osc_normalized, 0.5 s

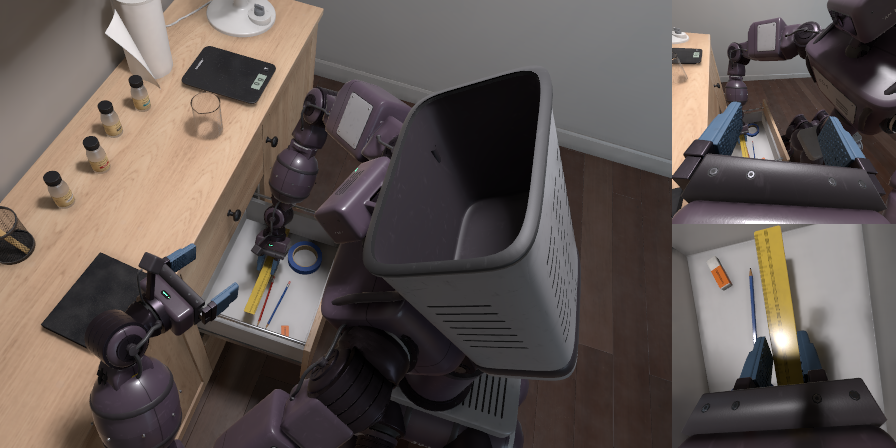R 552 -205 449, -1 57 -82, 100 1 0, 33. L 510 142 1060, -40 -90 -17, -91 41 0, 94. Camera 265 480 1835, 8 -55 -83, -95 -29 10

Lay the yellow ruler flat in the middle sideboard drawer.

[0.099, 0.003, -0.178, 0.000, 0.000, 0.000, 0.50, 0.000, 0.000, 0.000, 0.000, 0.000, 0.000, -1.00]
